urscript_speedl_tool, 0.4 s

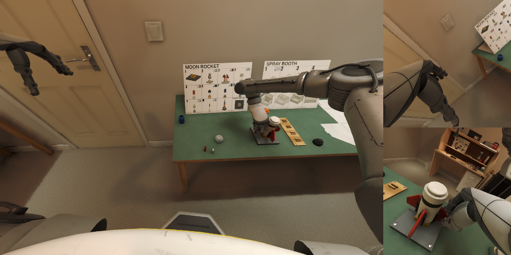R 361 527 439, 20 98 -6, 11 -9 -99, 1, tips 17 42 135, 26 60 135, 7 59 136, -11 46 61. L -441 211 378, 0 100 0, -9 0 -100, 104, tips 9 10 133, 25 -112 135, 7 -113 135, -11 -113 131. Base. Camera 593, 0 76 65, 100 0 0

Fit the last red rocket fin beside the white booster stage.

speedl(in_tool([-0.003, 0.003, -0.017, 0.00, 0.00, 0.00]), a=5) # right
rq_move(244) # right
set_thumb([-0.001, -0.015, 0.003]) # right
set_index([0.001, 0.008, 0.002]) # right
set_middle([0.000, 0.008, 0.003]) # right
set_ring([0.000, 0.000, 0.000]) # right
speedl(in_tool([0.000, 0.000, 0.000, 0.00, 0.00, 0.00]), a=5) # left
rq_move(0) # left
set_thumb([0.000, 0.000, 0.000]) # left
set_index([0.000, 0.000, 0.000]) # left
set_middle([0.000, 0.000, 0.000]) # left
set_ring([0.000, 0.000, 0.000]) # left
set_base([0.000, 0.000, 0.000])
